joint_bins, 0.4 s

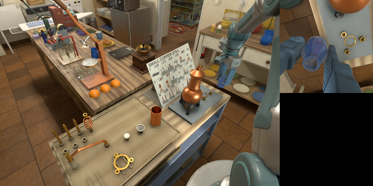R joints 64 40 87 0 53 65, 296 -553 237, 0 1 -100, 77 -64 -1, 38. Torso joints 312. Base. Camera 148 234 738, 52 -55 -66, -74 -67 -3

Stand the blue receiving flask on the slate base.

123 179 56 128 148 177 80 128 128 128 128
